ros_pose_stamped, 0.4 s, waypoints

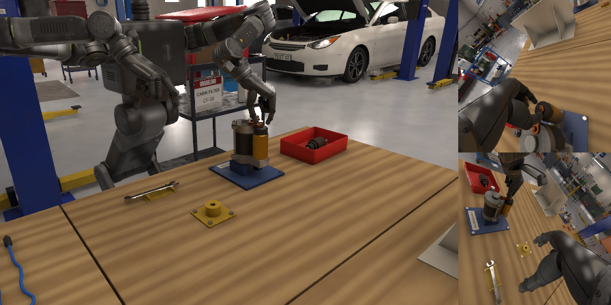R 402 -245 1082, 0 0 -100, 86 50 0, 92, tips 15 -7 124, 24 100 125, 6 100 125, -10 40 66, -22 39 59. L 531 43 1001, 2 -1 -100, -84 -55 -1, 10, tips 14 -29 124, 15 -65 126, 7 -43 74, -10 -40 66, -22 -39 59. Base. Camera 1147 -741 1312, -64 66 -39, 72 69 -2
right_pose: {position: {x: 0.4024, y: -0.2450, z: 1.0823}, orientation: {x: 0.499, y: 0.867, z: 0.000, w: 0.000}}
right_gripper: {position: 0.0921}
right_thumb: {thumb_x: 0.0154, thumb_y: -0.0071, thumb_z: 0.1244}
right_index: {index_x: 0.0238, index_y: 0.1000, index_z: 0.1254}
right_middle: {middle_x: 0.0064, middle_y: 0.1000, middle_z: 0.1253}
right_ring: {ring_x: -0.0101, ring_y: 0.0401, ring_z: 0.0657}
right_little: {little_x: -0.0217, little_y: 0.0387, little_z: 0.0595}
left_pose: {position: {x: 0.5313, y: 0.0425, z: 1.0014}, orientation: {x: -0.879, y: 0.476, z: -0.011, w: 0.001}}
left_gripper: {position: 0.0101}
left_thumb: {thumb_x: 0.0139, thumb_y: -0.0292, thumb_z: 0.1243}
left_index: {index_x: 0.0149, index_y: -0.0651, index_z: 0.1257}
left_middle: {middle_x: 0.0067, middle_y: -0.0434, middle_z: 0.0741}
left_ring: {ring_x: -0.0096, ring_y: -0.0398, ring_z: 0.0661}
left_little: {little_x: -0.0215, little_y: -0.0393, little_z: 0.0592}
base: {forward: 0.0000, left: 0.0000, turn_left: 0.000}

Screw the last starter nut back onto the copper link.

right_pose: {position: {x: 0.4028, y: -0.2465, z: 1.0818}, orientation: {x: 0.499, y: 0.867, z: 0.001, w: 0.000}}
right_thumb: {thumb_x: 0.0155, thumb_y: -0.0074, thumb_z: 0.1245}
right_index: {index_x: 0.0237, index_y: 0.1000, index_z: 0.1254}
right_middle: {middle_x: 0.0063, middle_y: 0.1002, middle_z: 0.1253}
right_ring: {ring_x: -0.0102, ring_y: 0.0403, ring_z: 0.0654}
right_little: {little_x: -0.0215, little_y: 0.0387, little_z: 0.0595}
left_pose: {position: {x: 0.5310, y: 0.0392, z: 1.0014}, orientation: {x: -0.999, y: 0.031, z: -0.009, w: 0.005}}
left_gripper: {position: 0.0031}
left_thumb: {thumb_x: 0.0154, thumb_y: -0.0339, thumb_z: 0.1244}
left_index: {index_x: 0.0159, index_y: -0.0591, index_z: 0.1257}
left_middle: {middle_x: 0.0066, middle_y: -0.0434, middle_z: 0.0743}
left_ring: {ring_x: -0.0097, ring_y: -0.0398, ring_z: 0.0662}
left_little: {little_x: -0.0211, little_y: -0.0394, little_z: 0.0593}
base: {forward: 0.0000, left: -0.0001, turn_left: -0.001}
